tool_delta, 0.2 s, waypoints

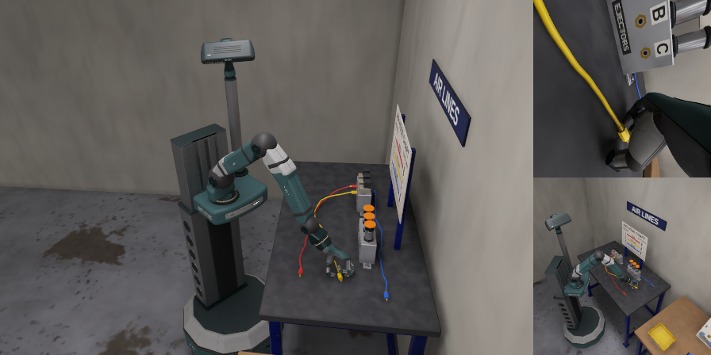R 227 1190 1146, -2 84 -55, 100 0 -4, 17, tips 17 24 106, 17 70 108, 6 44 74. Base. Camera 1190, -3 53 85, 100 5 0

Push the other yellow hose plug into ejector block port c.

R500500500500500500493t501505500i501495500m500500500 B500500500
